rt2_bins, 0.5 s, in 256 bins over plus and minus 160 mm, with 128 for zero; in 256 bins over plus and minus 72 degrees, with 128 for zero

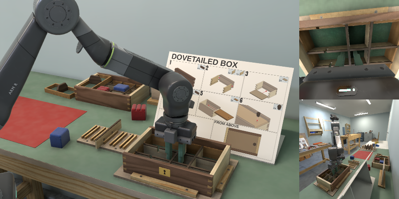R 638 -65 882, 0 0 -100, 70 -71 0, 26. Base. Camera 284 -919 1504, 28 86 -42, 95 -32 -2

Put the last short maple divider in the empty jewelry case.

0 128 128 147 128 128 128 195 128 128 128
